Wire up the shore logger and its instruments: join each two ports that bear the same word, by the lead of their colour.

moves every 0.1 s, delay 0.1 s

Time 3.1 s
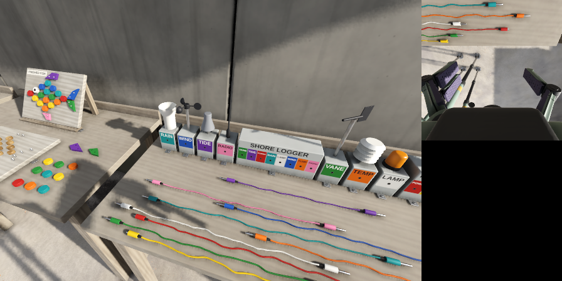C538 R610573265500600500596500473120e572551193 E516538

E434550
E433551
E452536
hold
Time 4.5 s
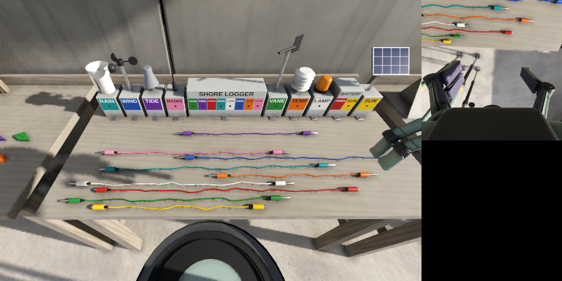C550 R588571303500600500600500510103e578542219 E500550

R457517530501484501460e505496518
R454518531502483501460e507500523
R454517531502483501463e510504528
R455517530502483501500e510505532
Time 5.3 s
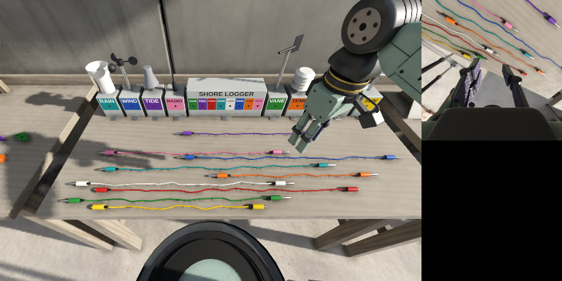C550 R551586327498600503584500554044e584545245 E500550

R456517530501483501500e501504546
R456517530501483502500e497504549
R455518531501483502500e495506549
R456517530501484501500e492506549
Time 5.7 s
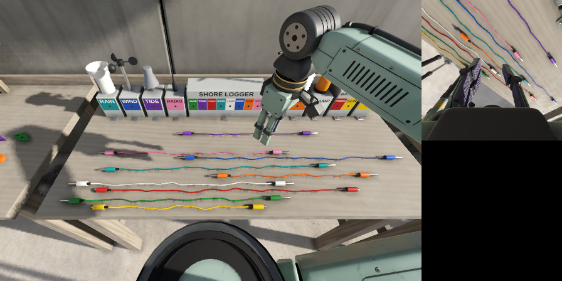C550 R533593339496600503569500573044e583546265 E500550

R454517531502483501500e489507551
R455517531502483501500e486508551
R455517530501483502500e484510549
R455517531501483502500e480510549
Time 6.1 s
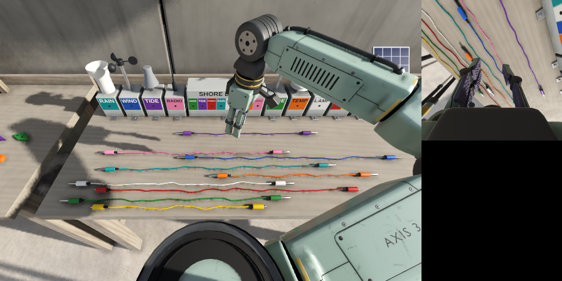C550 R514600351494600503549500587044e578549286 E500550

R454518531501483502500e476510548
R456518530501484501500e474510545
R456518530501484501500e472512543
R457519530502483501500e470514541
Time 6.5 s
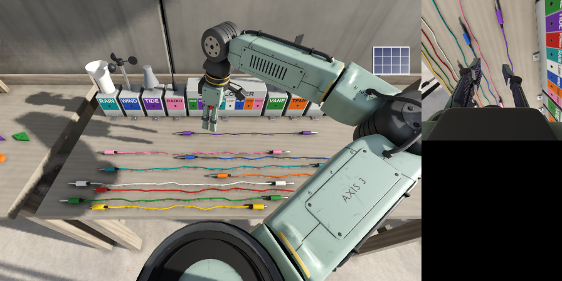C550 R495608364492600501527501596044e566553306 E500550

R459523528502483501500e470517537
R467529523501485502500e476521529
R477534517501487502500e482521521
R489530509501492501500
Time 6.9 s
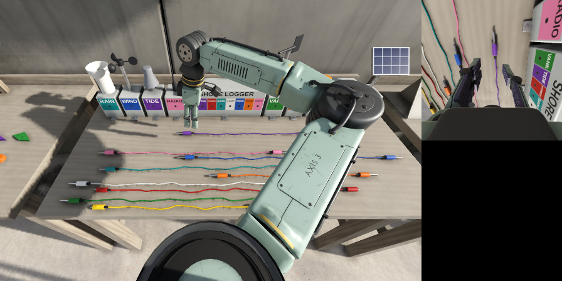C550 R479618374490599500505501600044e556561318 E500550

R497523503
R500513501501499500500
hold
hold
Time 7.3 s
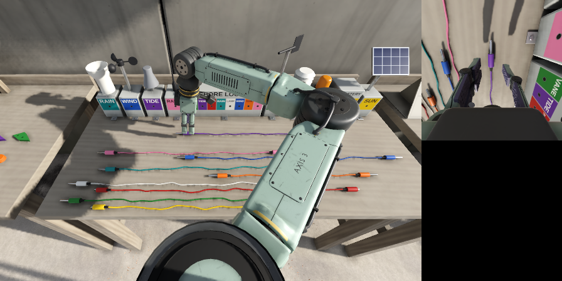C550 R477627375490599500499500600044e555565320 E500550

hold
R501500500
hold
R501500500
R501500500
hold
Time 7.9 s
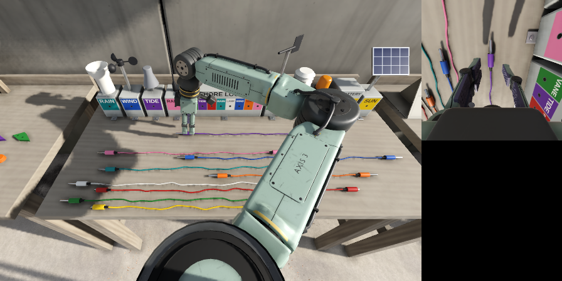C550 R478627375490599500499500600044e555565319 E500550

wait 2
R500501500500500500479
R500504499
R500506499
R500506499499501500500
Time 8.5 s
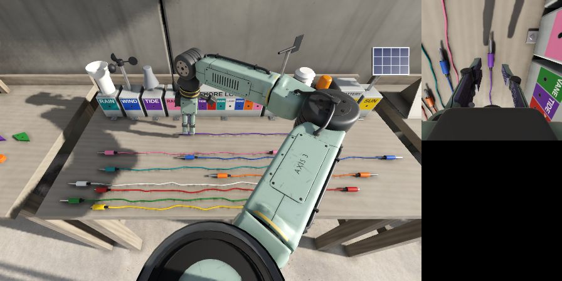C550 R478628375490599500499500600034e556566319 E500550

R500505499
R500506499
R500506499
R500506499
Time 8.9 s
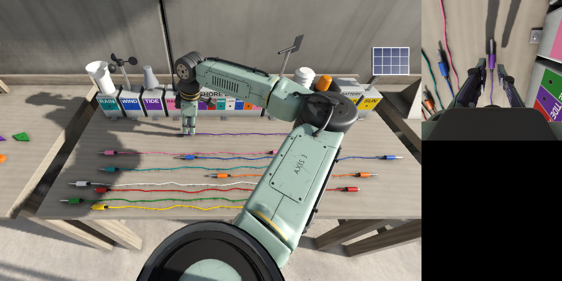C550 R478630375490599499500501600023e556567319 E500550

R500506500
R500507500
R500506500
R500505500
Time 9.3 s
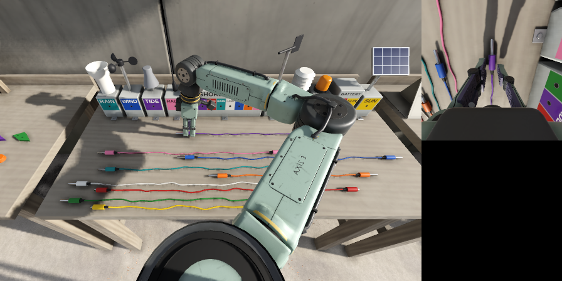C550 R478633375490599499500501600023e556569319 E500550

R500503500e501498499
R500503500
R500503500
R500504500
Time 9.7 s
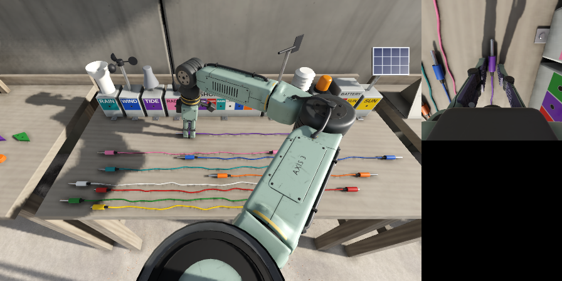C550 R478634375490599499500501600023e556568320 E500550

R500504500
R500503500
R500500500
hold
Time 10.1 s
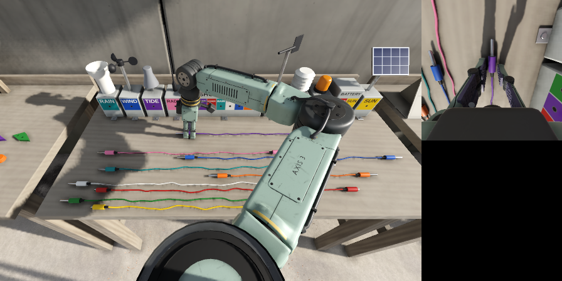C550 R478635375490599499500501600023e556569320 E500550

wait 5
R500500500500500500477
hold
hold
hold
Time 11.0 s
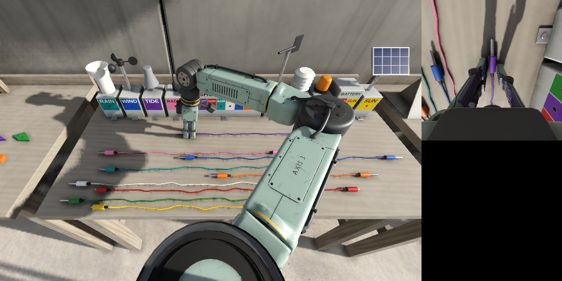C550 R478635375490599499500501600015e556569320 E500550

hold
hold
hold
hold
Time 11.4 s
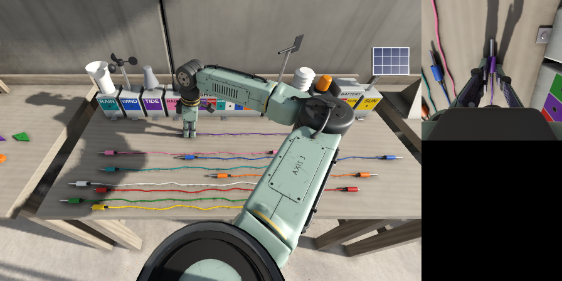C550 R478635375490599499500501600014e556569320 E500550

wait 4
R500501500
R499501500
hold
hold
hold
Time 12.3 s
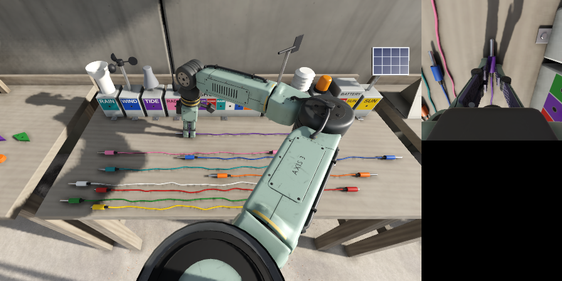C550 R478635375490599499500501600013e555569320 E500550

R500491497500502500500
R500482494500505500500
R500476493500510500500
R498478493500514500500
R495479494500518500500e500482497
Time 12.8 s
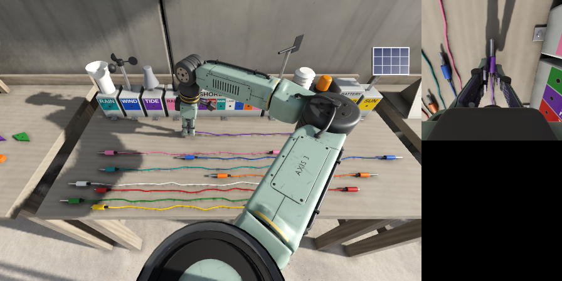C550 R478628372490599501510500600013e557565318 E500550

R493479494500520500500
R490481495500520500500
R487484495500520500500
R483487497500519500500
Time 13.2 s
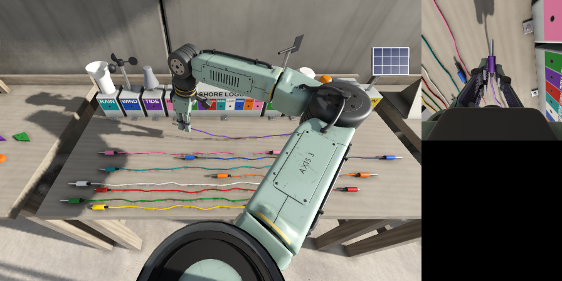C550 R474620370490599504537500593013e555558318 E500550

R480490499500519500500e487488507
R479493500500520501500e485488508
R478495501500521501500e483489509
R479498502500520500500
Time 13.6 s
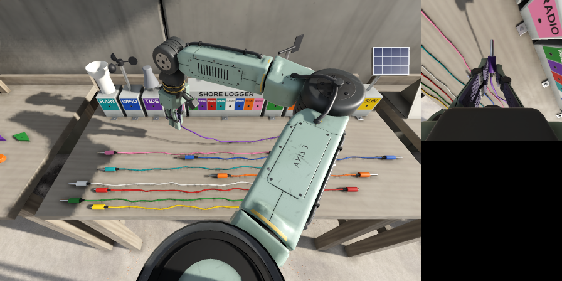C550 R466616369491599506561500579013e549554321 E500550

R478499502500519500500
R478500502500519500500
R478500502500520500500
R478500503500520500500e479492509
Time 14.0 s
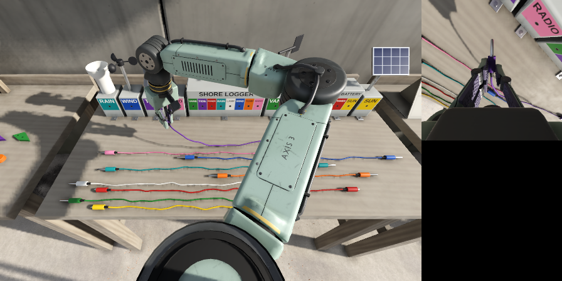C550 R457616370494599508580500559013e541552326 E500550

R478500503501520500500e478490508
R479501504501520500500
R478502505500520501500
R480503508500519501500
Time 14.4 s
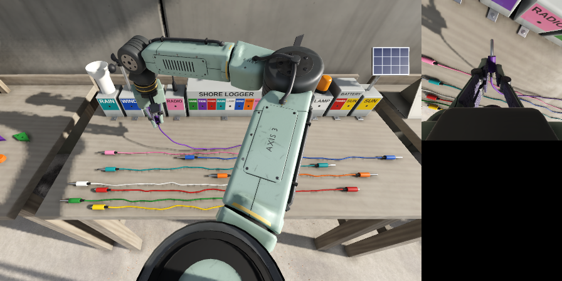C550 R448616372497599510594500534013e532549329 E500550

R482505510500519500500
R484507514500519500500
R488509518500517500500e479502507
R493511520501511500500
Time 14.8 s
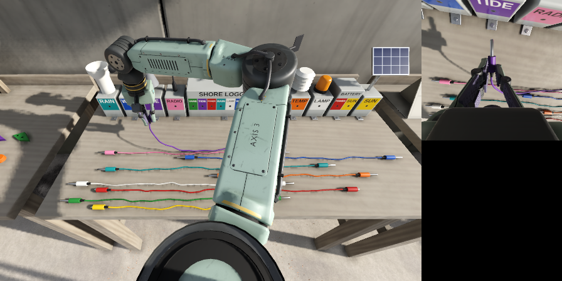C550 R441618376499599510600500508013e523550333 E500550

R497510518501505500500
R500507511
hold
hold
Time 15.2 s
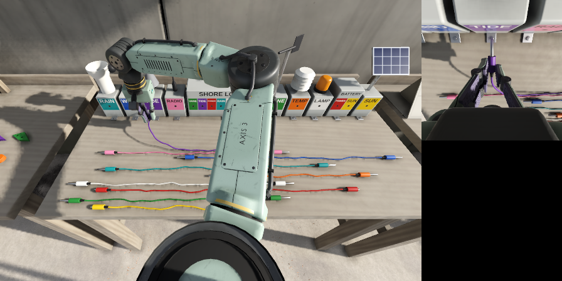C550 R440622382500599511600500501013e520552334 E500550

hold
R499500503
R498500506
R498500509
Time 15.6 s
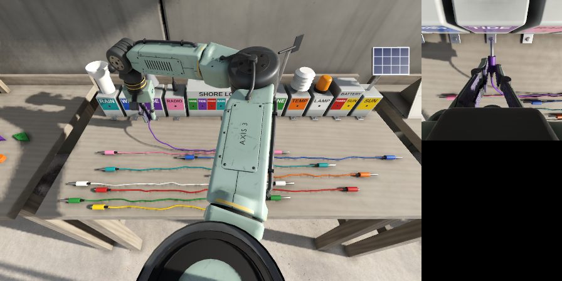C550 R440622383500599511600500501013e519552334 E500550

R500500511
R501500512
R500500512
R500499511
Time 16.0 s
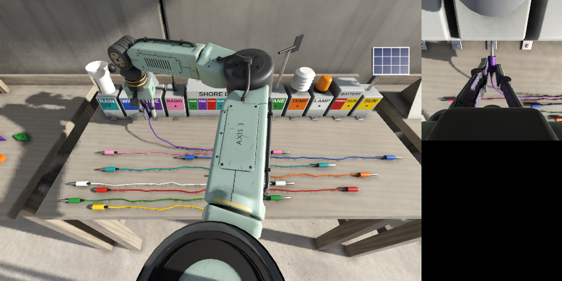C550 R440622387500599511600500501013e517554335 E500550

R500499511
R500500512e493500502
R500500512e494499501
R500500512502500500500
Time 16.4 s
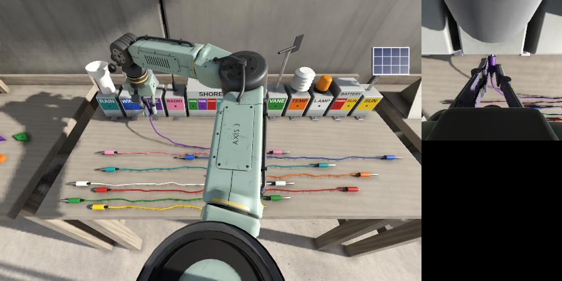C550 R439622391500600510600500501013e515555336 E500550

R500500510503500500500
R500500508504500500500
R500500507
R500500508
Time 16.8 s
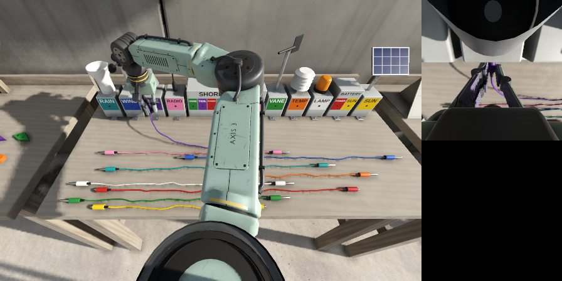C550 R439622393501599511600499501013e514555336 E500550

hold
hold
R500500504502500501500
R500499501500500501512
hold
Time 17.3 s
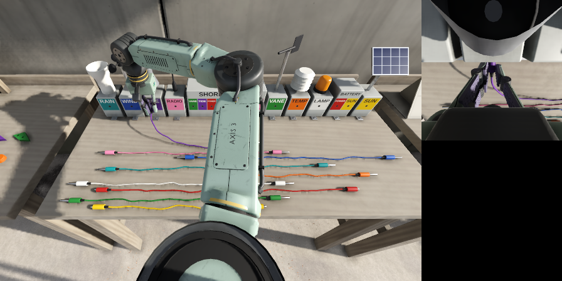C550 R439622393500599511600500501014e514555336 E500550

R499500500
R499500499500500500500
R500499498
R501492495
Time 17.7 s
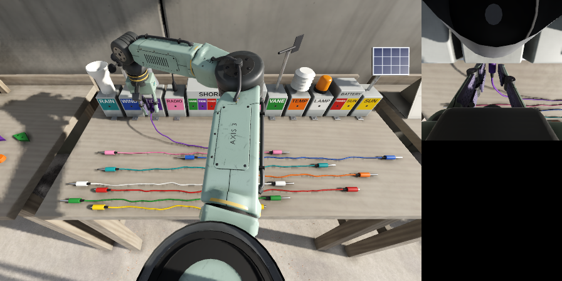C550 R439622393500599510600500501026e514555336 E500550

R504483490
R514478485500504500500e518482491
R527478481500510500518
R538485481500515500500
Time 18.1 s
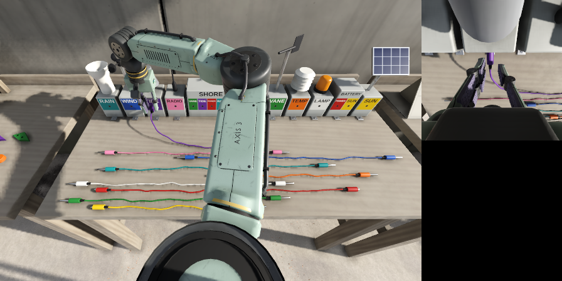C550 R443615388500599511600500497026e521549333 E500550

R545493482499518500500e541495485
R549500484499520500500e543505485
R550502486499521500500e541503482
R548502486499520500500e538498479
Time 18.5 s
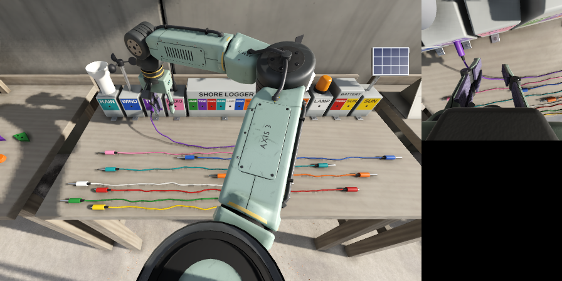C550 R461612382503599510596500472044e538548326 E500550

R550501486499520500500e536493476
R549501485499520500500e535495475
R548502486499520500500e534504476
R549502486499520500500e535512476
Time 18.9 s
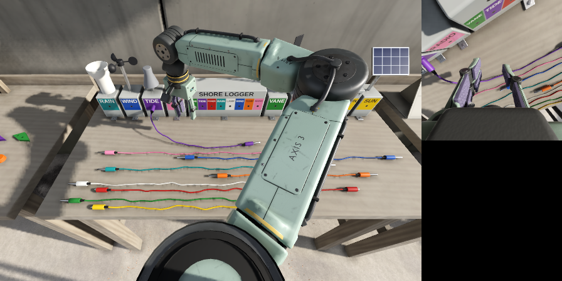C550 R481613376505599509584501446044e553547316 E500550

R549502486499520500500
R549501486499520500500
R549501485499520500500
R549501485499520500500e524496468
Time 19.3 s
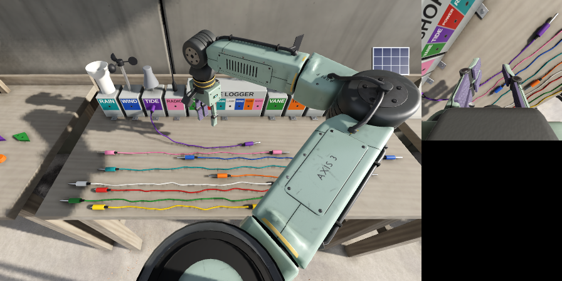C550 R501613370506600506566501425044e566550304 E500550

R548502486499520499500e521494468
R549504486500520499500e520496467
R546508486500519500500e519501469
R539517488500519500500e515506476
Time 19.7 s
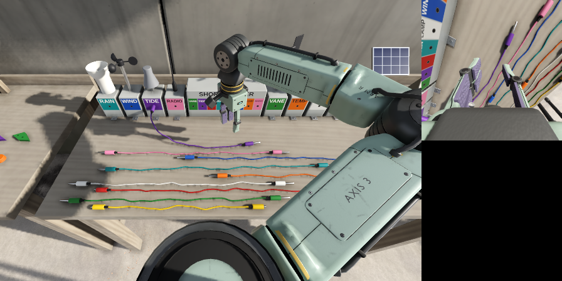C550 R521615364508600504542500409044e575549291 E500550

R529526491499517500500e511510485
R516528495499511500500e506511494
R506522499500505500500
R501512500
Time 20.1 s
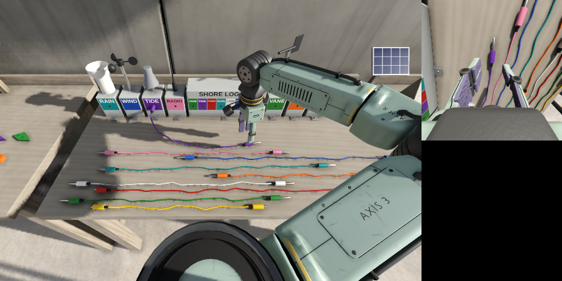C550 R532624361508600502523500403044e578553287 E500550

R499505500
hold
hold
R501506501500503500479
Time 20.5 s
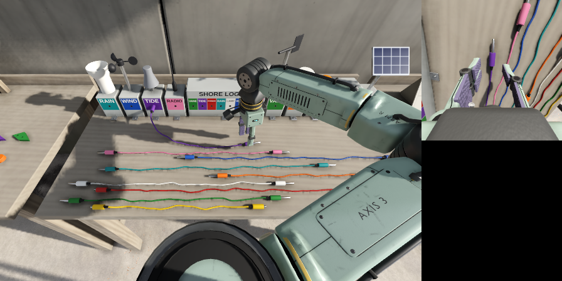C550 R532626361508600502522500403044e578553287 E500550

R501512501500507500500
R501516501500508500500
R500515500500507500500
R500512500
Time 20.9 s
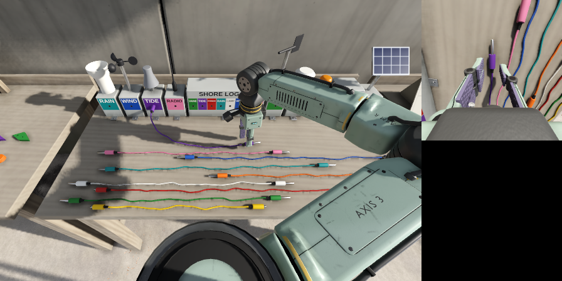C550 R532631362508600501514500401024e578556288 E500550

R500509500
R500506500
R500504500
hold
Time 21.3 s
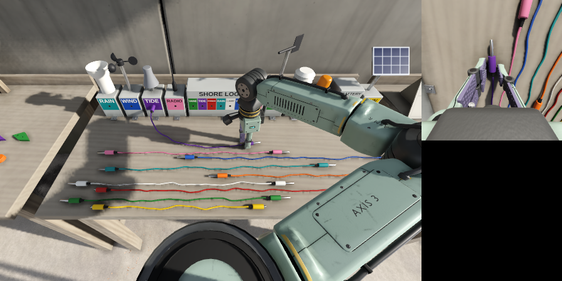C550 R532634362509600501512500401023e579558289 E500550

R500501500
R500501500500500500477
hold
hold
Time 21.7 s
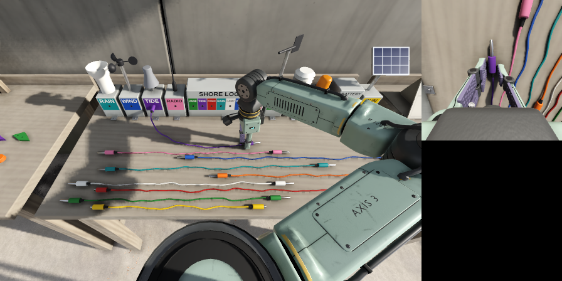C550 R532635362508600501512500401019e579558289 E500550

hold
hold
hold
hold
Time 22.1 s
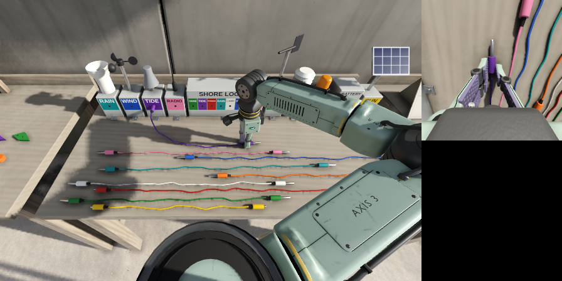C550 R532635362508600501512500401014e579558289 E500550

hold
hold
hold
R500490500500499499500e499492499
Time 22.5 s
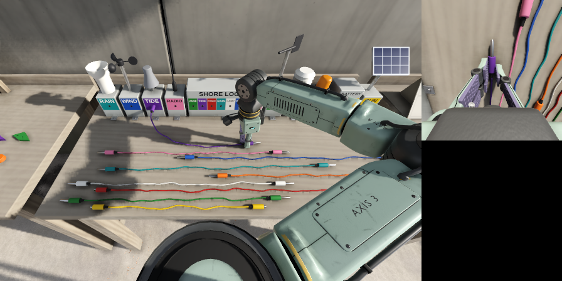C550 R532635362508600501512500401013e579558289 E500550

R500480500500496499500e498487498
R499472500500490500500e498485496
R497473501499484500500
R492475502500481500500
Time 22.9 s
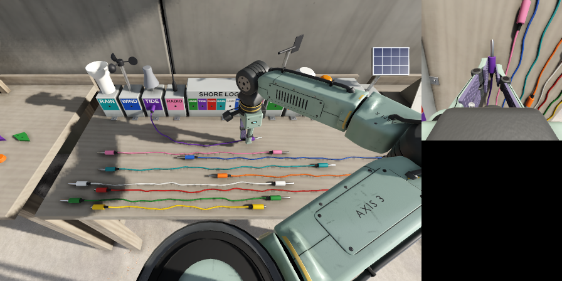C550 R531626362509600502524500403013e578553287 E500550

R488477504500480500500
R483481504500480500500
R479485506499480500500
R476490506499479500500e492496513
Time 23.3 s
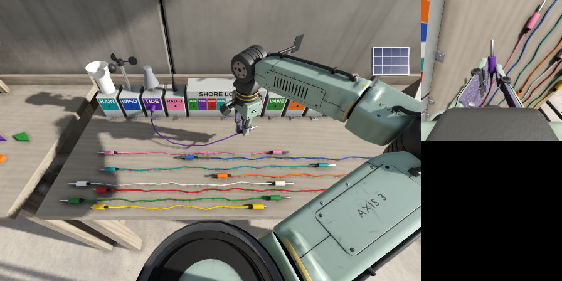C550 R525618363508600504551500414013e576551290 E500550

R475494507500479500500
R474497507500479500500
R474499507500480501500
R474500507500480501500
